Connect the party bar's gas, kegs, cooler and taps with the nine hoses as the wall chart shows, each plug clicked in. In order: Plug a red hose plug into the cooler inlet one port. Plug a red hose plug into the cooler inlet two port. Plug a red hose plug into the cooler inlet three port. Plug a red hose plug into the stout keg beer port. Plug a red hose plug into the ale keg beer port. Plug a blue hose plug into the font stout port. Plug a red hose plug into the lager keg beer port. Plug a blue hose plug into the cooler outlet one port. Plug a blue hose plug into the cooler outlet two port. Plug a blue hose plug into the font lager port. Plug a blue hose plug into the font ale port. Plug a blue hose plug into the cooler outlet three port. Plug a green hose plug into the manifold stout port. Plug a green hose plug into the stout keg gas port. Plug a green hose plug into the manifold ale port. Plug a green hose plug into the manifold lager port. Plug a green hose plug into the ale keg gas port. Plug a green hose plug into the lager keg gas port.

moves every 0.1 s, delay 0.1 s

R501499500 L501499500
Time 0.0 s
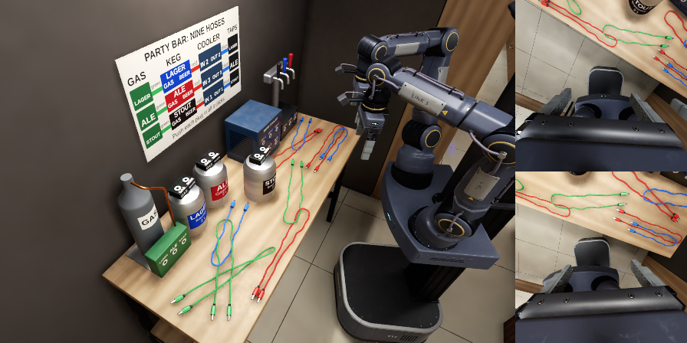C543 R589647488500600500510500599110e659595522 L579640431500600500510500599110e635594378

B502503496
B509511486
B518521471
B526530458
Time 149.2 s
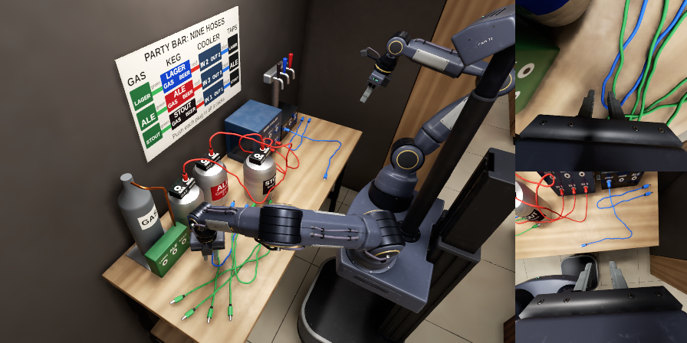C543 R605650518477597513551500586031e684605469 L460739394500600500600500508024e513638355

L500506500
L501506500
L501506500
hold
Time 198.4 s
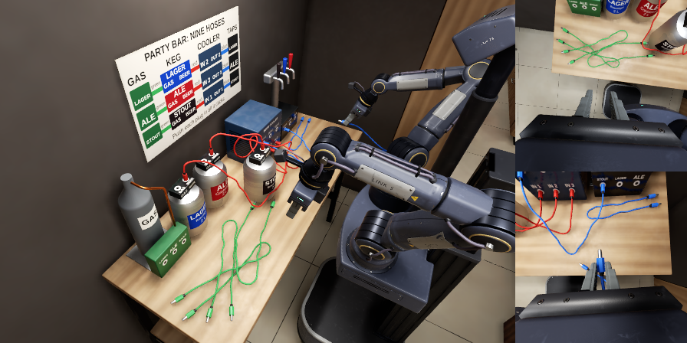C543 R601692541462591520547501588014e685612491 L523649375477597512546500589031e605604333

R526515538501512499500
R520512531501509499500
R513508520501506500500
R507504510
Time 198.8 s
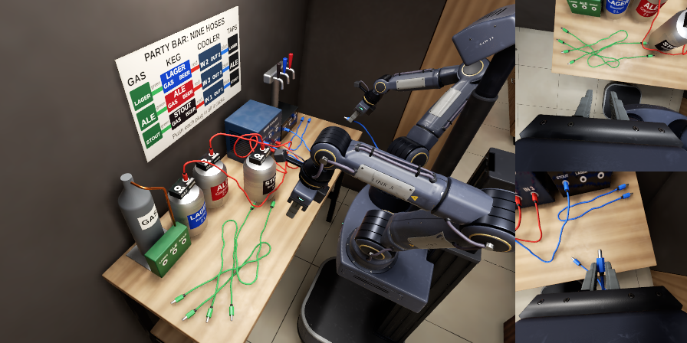C543 R611699556466590525560500580014e684612494 L523649376477597512546500589031e605604333

hold
R500499500500501499500
hold
R499499500500500500500
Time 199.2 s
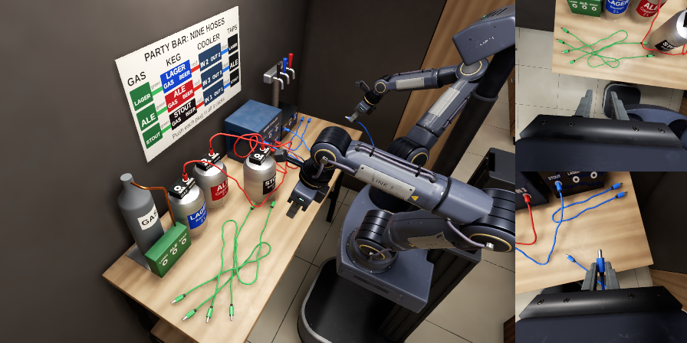C543 R612699558467591527562500578014e683612494 L523649376477597512546500589031e605604333

hold
hold
R500500499
hold
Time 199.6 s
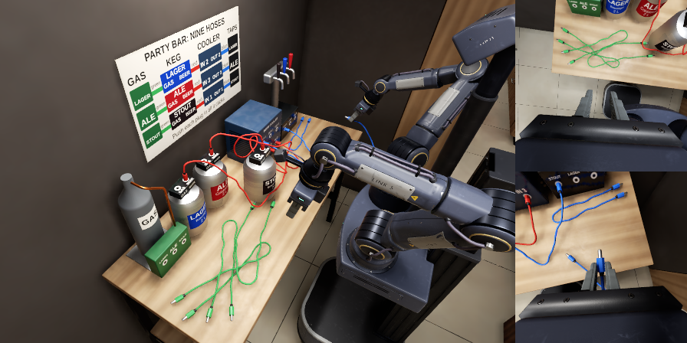C543 R612699558467590527562500579014e683612494 L523649376477597512546500589031e605604333

hold
hold
hold
hold
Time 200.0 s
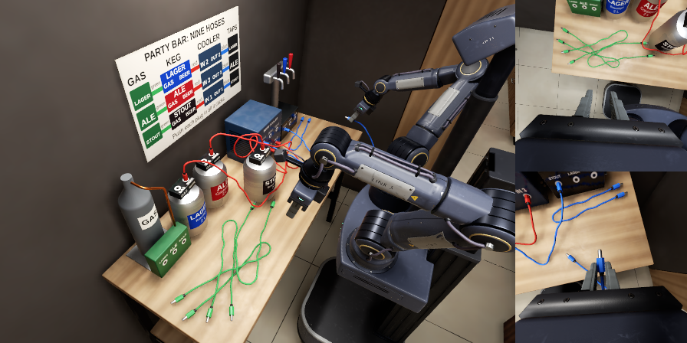C543 R612699558467590527562500579014e683612494 L523649376477597512546500589031e605604333

R499499499
R494497494500503500500
R488495487500506500500
R481493481500510500500
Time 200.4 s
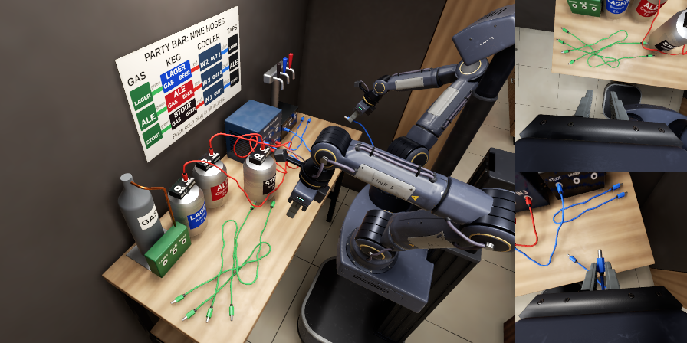C543 R609698555468590528565500576014e679608493 L523649376477597512546500589031e605604333

R476492477500513500500
R472493475500514500500
R471494475499514500500
R470495477499514500500
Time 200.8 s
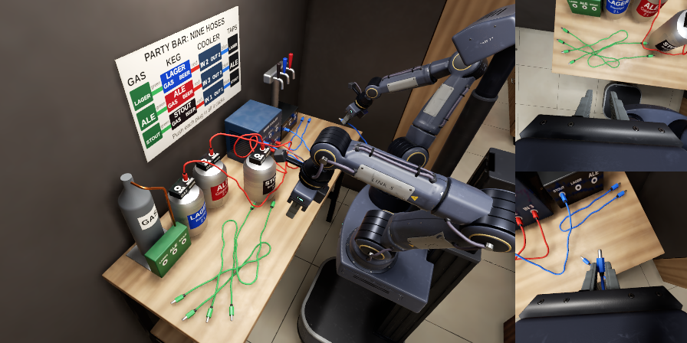C543 R600696546474590533577499563014e669601488 L523649375477597512546500589031e605604333

R469495479500514501500
R469496481500514501500
R468497482500514500500
R466497483500515500500
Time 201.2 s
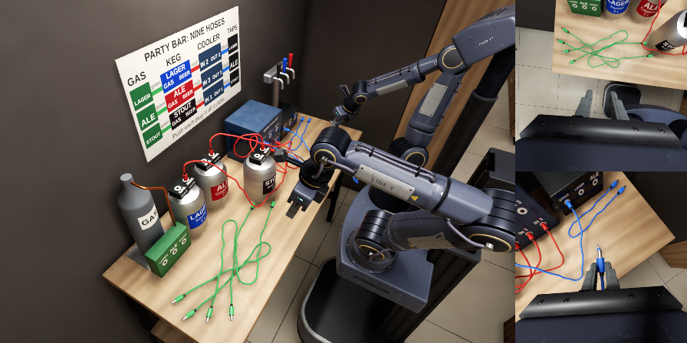C543 R586694538481590538589500546014e657597487 L523649375477597512546500589031e605604333

R466498485500514501500
R465498487500514501500
R468498489500513500500
R474499492500510500500e465498491
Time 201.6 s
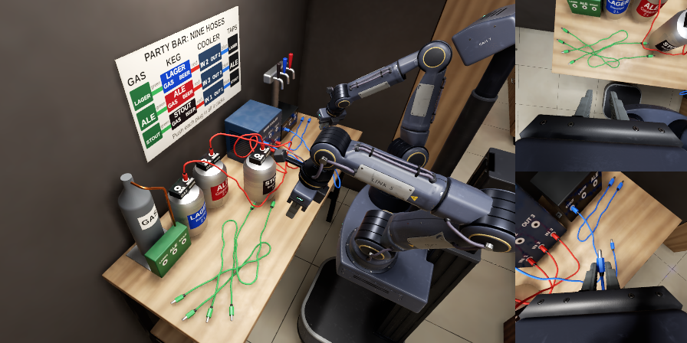C543 R571693531489590541597500526014e639594487 L523649375477597512546500589031e605604333

R482499495500506501500
R491499498500503501500
hold
hold
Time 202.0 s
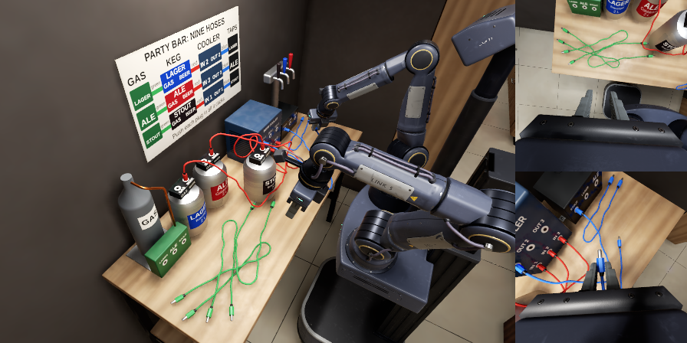C543 R565693530493590542598500518014e628593484 L523649375477597512546500589031e605604333

hold
hold
R496502500499497500500
R490504501499493500500
R483507501499489500500
